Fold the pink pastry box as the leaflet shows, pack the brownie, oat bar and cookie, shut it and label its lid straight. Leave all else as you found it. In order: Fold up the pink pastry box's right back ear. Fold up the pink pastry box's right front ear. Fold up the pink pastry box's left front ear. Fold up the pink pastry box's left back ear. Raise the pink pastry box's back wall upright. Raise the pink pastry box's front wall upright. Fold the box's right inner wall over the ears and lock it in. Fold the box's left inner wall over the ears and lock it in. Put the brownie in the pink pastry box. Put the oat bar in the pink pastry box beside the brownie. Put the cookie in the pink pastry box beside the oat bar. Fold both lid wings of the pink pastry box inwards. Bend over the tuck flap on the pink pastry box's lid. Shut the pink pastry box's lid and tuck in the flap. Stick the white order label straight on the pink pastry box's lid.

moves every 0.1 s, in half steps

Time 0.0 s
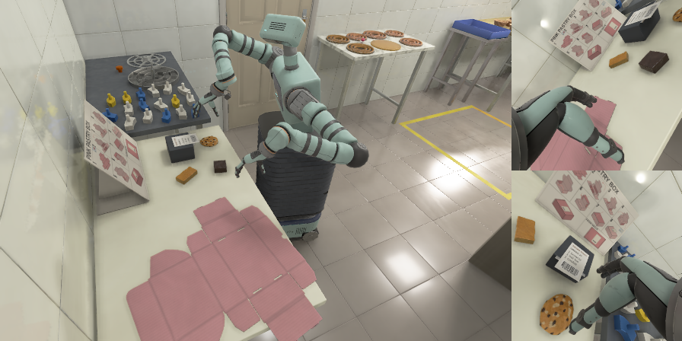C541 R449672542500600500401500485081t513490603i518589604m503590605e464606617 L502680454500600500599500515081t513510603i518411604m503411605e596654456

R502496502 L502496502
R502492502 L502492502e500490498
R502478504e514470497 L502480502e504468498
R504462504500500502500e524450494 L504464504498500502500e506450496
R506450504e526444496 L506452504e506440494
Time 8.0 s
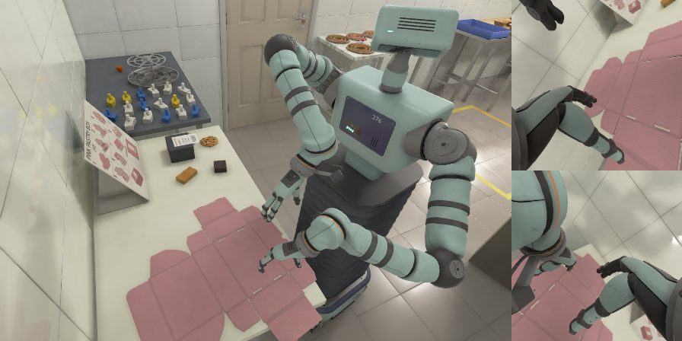C541 R523639375500600500417500444081t513490603i518589604m503590605e519565454 L523671353500600500600500508081t513510603i518411604m503411605e616646342

hold
hold
L500496502
L500494502
L500492504
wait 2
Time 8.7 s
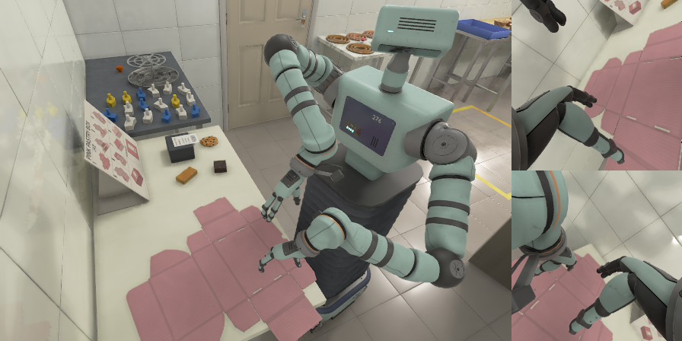C541 R523639375500600500417500444081t513490603i518589604m503590605e519565454 L523670354500600500600500508081t513510603i518411604m503411605e616646341

R497498508500498500500
R474498526500486500500
R449498548500474500500
R438500558500470500500
R436500560500468500500
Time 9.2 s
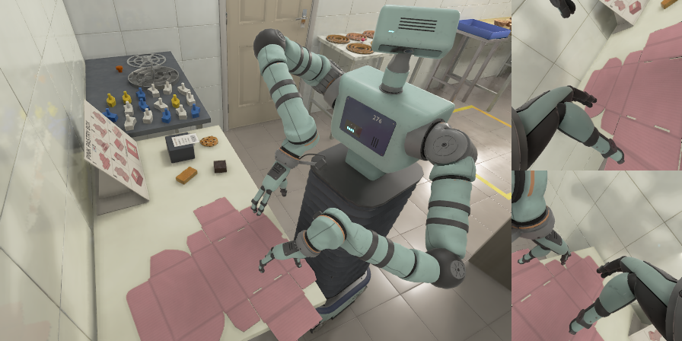C541 R514639383500600500428500431081t513490603i518589604m503590605e510565466 L523670353500600500600500508081t513510603i518411604m503411605e616646342

R436500558500468500500
R438500556500470500500
R440500556500470500500
R440500556500468500500
R440500556500468500500
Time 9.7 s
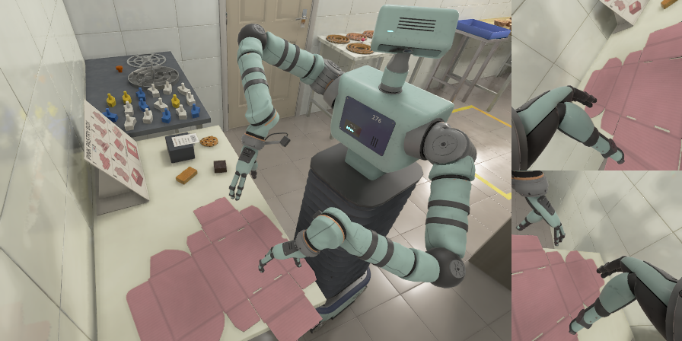C541 R496640399500600500452500412081t513490603i518589604m503590605e499569488 L523670354500600500600500508081t513510603i518411604m503411605e616646341

R441498552500472500500
R464498532500482500500
hold
hold
hold
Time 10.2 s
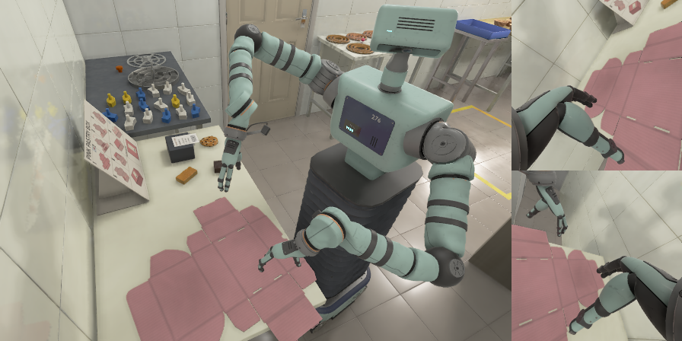C541 R488640406500600500465500406081t513490603i518589604m503590605e497572498 L523670354500600500600500508081t513510603i518411604m503411605e616646341

hold
hold
R504496506
hold
R502496502
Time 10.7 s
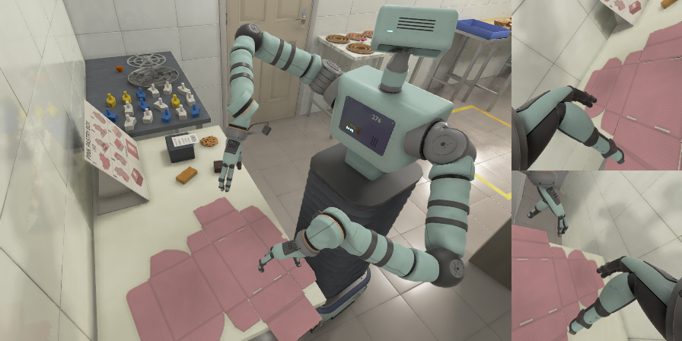C541 R488640406500600500465500406081t513490603i518589604m503590605e497571498 L523670354500600500600500508081t513510603i518411604m503411605e616646341

hold
hold
hold
R508498499498502494500
R521500491493508482500
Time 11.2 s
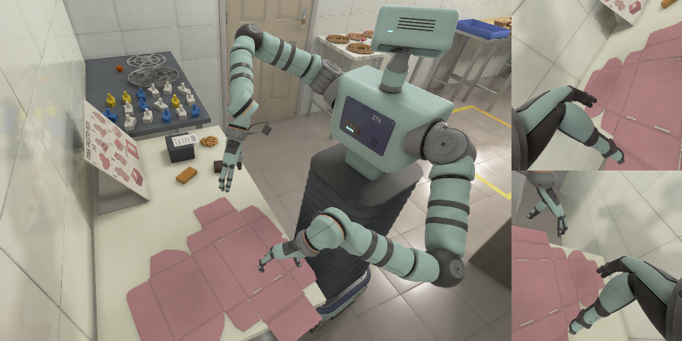C541 R489640405504600498463500407081t513490603i518589604m503590605e496573498 L523670354500600500600500508081t513510603i518411604m503411605e616646341

R537500479486516469500e493516492
R552500466481524449500e491522491
R565494456475532430500e485540491
R573482447472542412500e482554493
R570466443471550394500e482562493
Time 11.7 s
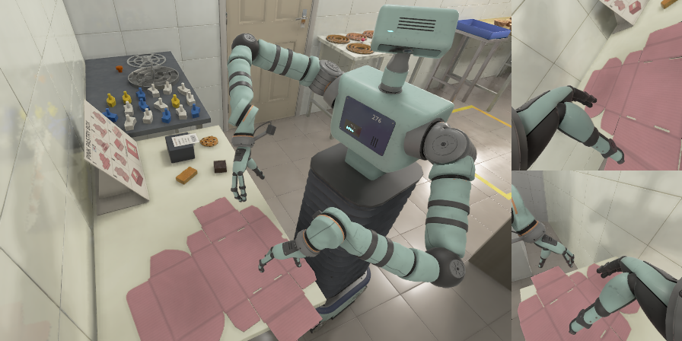C541 R505639394550583474442510419081t513490603i518589604m503590605e494580496 L523670354500600500600500508081t513510603i518411604m503411605e616646342

R556448440470558376500e482570499
R532434442473564360500
R499426448475568343500 L502496502
R457430461478570329500
R416448480480570319500
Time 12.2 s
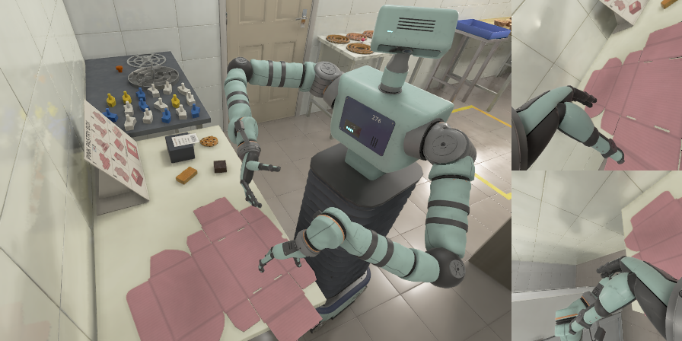C541 R509618377559475423461575446081t513490603i518589604m503590605e490600496 L523670354500600500600500508081t513510603i518411604m503411605e616646341

R382478500479570311500
R361518523477570307500e509604519
R357560548473568307500e516600525
R370598567469568314500
R393626581468568320500
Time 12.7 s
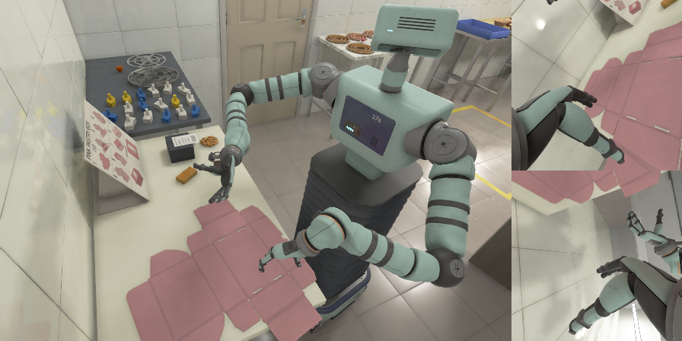C541 R468628385426474438551538423081t513490603i518589604m503590605e493626503 L523670354500600500600500508081t513510603i518411604m503411605e616646342

R424642591469568330500e530582534
R456644593470568346500e532570534
R482636589471566362500e534564534
R502620584474562377500
R517600573479558395500
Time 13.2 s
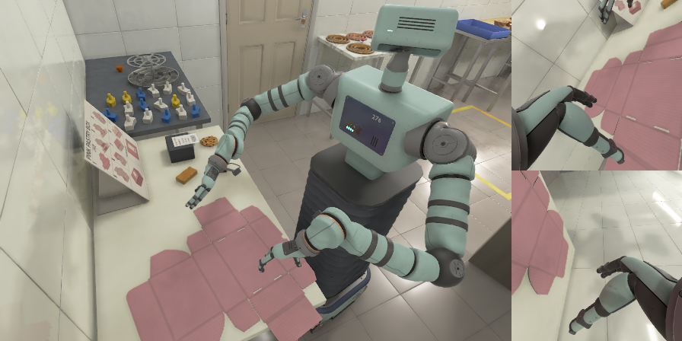C541 R458669411441578480490468406081t513490603i518589604m503590605e502645513 L523670354500600500600500508081t513510603i518411604m503411605e616646342

R522578561486550415500
R521558549490538435500
R520538535493528454500
R513520521496518472500
R507508510499508488500
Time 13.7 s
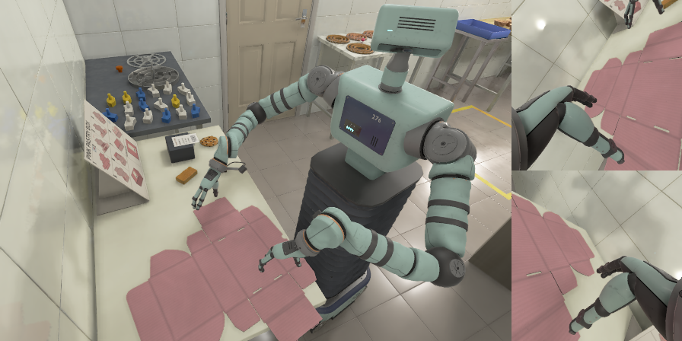C541 R464685422487598483444479420081t513490603i518589604m503590605e507652518 L523670354500600500600500508081t513510603i518411604m503411605e616646342

hold
R502496500
hold
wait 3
R500496500
hold
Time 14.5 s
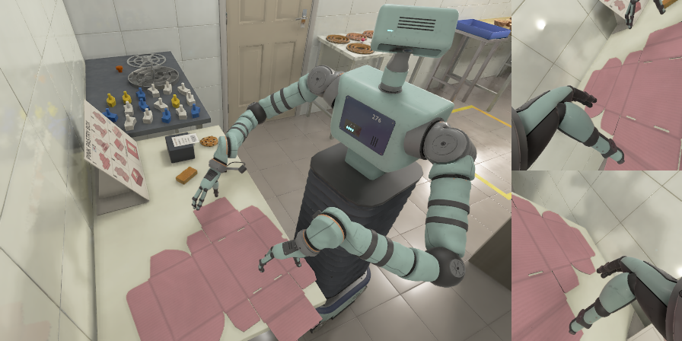C541 R464685422488598483443479421081t513490603i518589604m503590605e507652518 L523670354500600500600500508081t513510603i518411604m503411605e616646342

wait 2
Rt508504502i500503499m500501500
Rt533525500i501510495m500509498
Rt549551488i503523486m500520495
Rt539570470i504527480m500531486
Rt504573460m500528484
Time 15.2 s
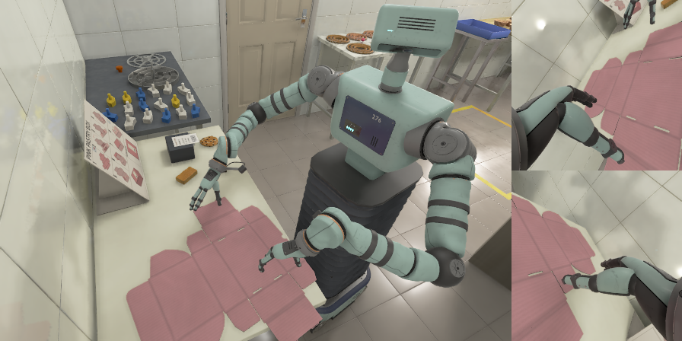C541 R464685422488598483443479421062t563535593i520609593m503611600e507652518 L523670354500600500600500508081t513510603i518411604m503411605e616646342

Rt485551470i502509491m500514490
Rt487524484i501504495m500507493
Rt492508496i501501499m500500499
Rt494498505i501494505m500472516
Rt491491512i502486511m501425510
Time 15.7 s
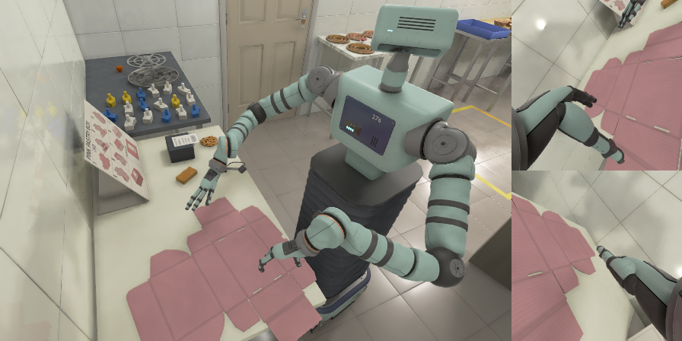C541 R464685422488598483443479421020t551584565i522614588m503619594e507652518 L523670354500600500600500508081t513510603i518411604m503411605e616646342

Rt484485513i502484511m501413473
Rt480486510i501484508m501442449
Rt482492504i501491504
Rt490495501i501496501
Rt491495500i501498500m500500495
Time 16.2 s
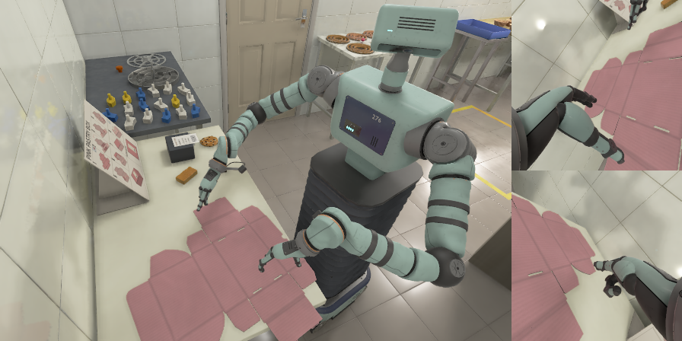C541 R464685422488598483443479421000t531573583i523592603m505534556e507652518 L523670354500600500600500508081t513510603i518411604m503411605e616646342

Rt497494496i501501499 L502498502t500499500i500501500m500501500
R498512500510502501500t498493497 L490518523498508500500t500494501i500506501m500507500
R490532499522506505500t500497499i501503498 L473548550494518500500t500488501i500511501m500512500
R486542497531510508500t499498499 L462564563492522503500t500485501i500514501m500512500
R486544497533510508500 L460566565494524502500t500488500i500512500m500512500
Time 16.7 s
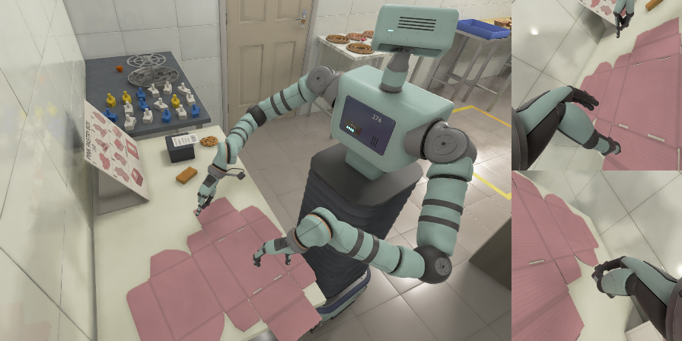C541 R462692423485599498440489421000t528566580i524589604m504534554e506653512 L518680362500600497600500497064t513499605i518423606m504421605e611651347

R486542497533510508500i500503498 L462566567494524500500t500489500i500511500m500512500
R486542497533510508500i500503498 L464566567492522503500t500488500i500510500m500512500
R492528499524506504500i500503498 L466564562492522503500t500498500i500501500m500502500
Ri501503498 L472560554494522502500t500489498i500506499m500502499
R502498502i501503498 L480548537496514502500t500498500i500504500m500504500
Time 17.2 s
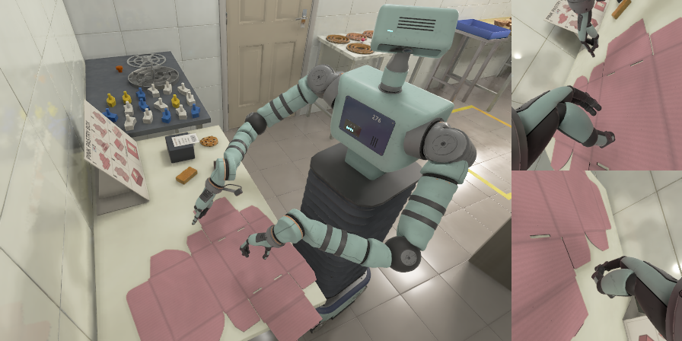C541 R459701422481596522435505424000t527565579i524589604m504534554e506653501 L507699379498600491597500475040t513486604i518434605m504433605e601658358

Ri501503498 L491534521t500497500i500505500
Ri500503498 L499526508t500499500m500505500
Ri500504498 L502522502500500500500t501490498i500507498m500502499
R502496500 L502522500t500501500i500501500m500501500
L502522500t500502500i500499500
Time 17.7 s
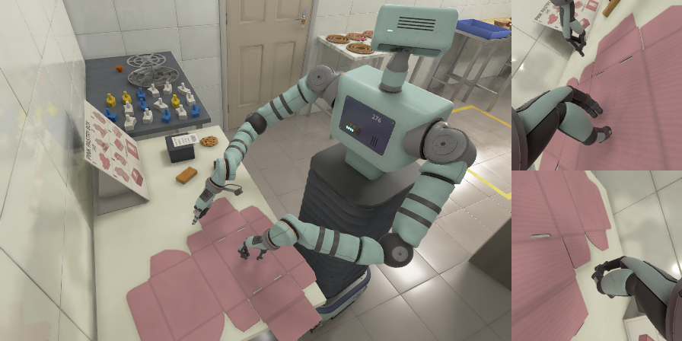C541 R459701423481596522435505424000t527565579i524589604m504534554e506653501 L506707382497599490596500473026t513479603i518442605m504439605e600660362

L502514502t499503501
hold
L502498500
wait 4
L502496500
hold
hold
L502498500
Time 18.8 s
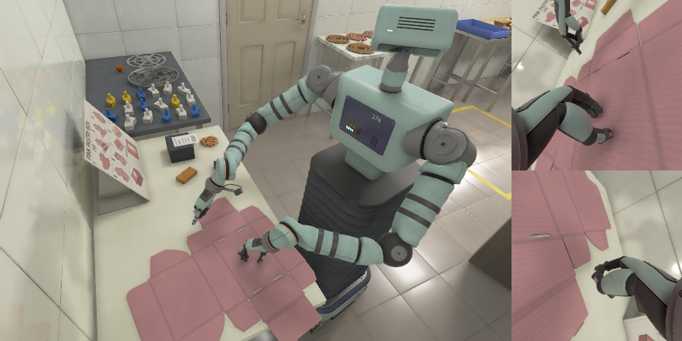C541 R459701423481596522435505424000t527565579i524589604m504534554e506653501 L506710382497599490596500473030t512482604i518440605m504439605e600661362

L502504500
L502508500
L504512500
L504516500i500499501
Lt501500500
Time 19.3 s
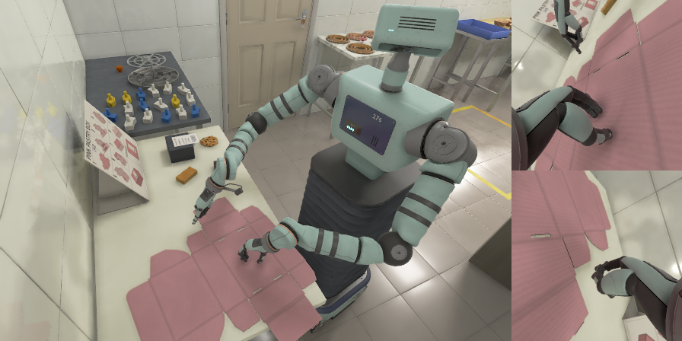C541 R459701423481596522435504424000t527565579i524589604m504534554e506653501 L506710382496599490596501473030t512482604i517440605m504439605e600661363

Li501499501
hold
Lt502500500
R500502500 Li501498501
R500518500502502502500 L504520500
R502534498 Lt502499501i501497501
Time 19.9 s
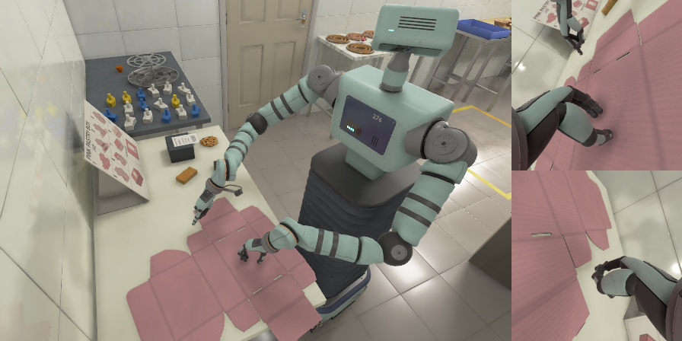C541 R459703423480595523435505424000t527565579i524589604m504534554e507654500 L505710382496599490596501473031t512483604i517441605m504439605e600661363

R502540498
R502536496 Li502496501
R507520489496500498500 Lt503499500
R509506485490500495500 Li502496501
R504504494481500485500i501503497
